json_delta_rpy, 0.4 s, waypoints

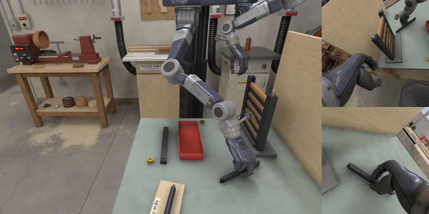R 620 -331 19, -1 0 -100, 100 -4 -1, 15, tips 15 31 125, 24 61 125, 7 61 126, -10 43 56, -22 42 51. L 254 3 248, -1 0 -100, -100 0 1, 33, tips 15 -23 124, 23 -71 125, 6 -70 125, -10 -41 66, -22 -39 59. Base. Camera 944 -838 578, -78 42 -47, 48 87 -3

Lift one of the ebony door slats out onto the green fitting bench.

{"right": {"position": {"x": -2.9, "y": 2.4, "z": 52.7}, "rotation": {"roll": 0.3, "pitch": -0.4, "yaw": 1.0}, "grip": 0.37, "thumb": {"thumb_x": -0.1, "thumb_y": -9.9, "thumb_z": -0.1}, "index": {"index_x": -0.1, "index_y": 10.6, "index_z": 0.1}, "middle": {"middle_x": 0.1, "middle_y": 11.8, "middle_z": -0.1}, "ring": {"ring_x": 0.0, "ring_y": -2.6, "ring_z": 4.2}, "little": {"little_x": 0.0, "little_y": -1.1, "little_z": 3.6}}, "left": {"position": {"x": -0.3, "y": 0.0, "z": 0.2}, "grip": 0.35, "thumb": {"thumb_x": 0.1, "thumb_y": -0.1, "thumb_z": 0.0}, "index": {"index_x": 0.0, "index_y": 0.1, "index_z": 0.0}, "middle": {"middle_x": 0.0, "middle_y": 0.1, "middle_z": 0.0}, "ring": {"ring_x": 0.0, "ring_y": 0.0, "ring_z": -0.6}, "little": {"little_x": 0.1, "little_y": 0.0, "little_z": 0.1}}}
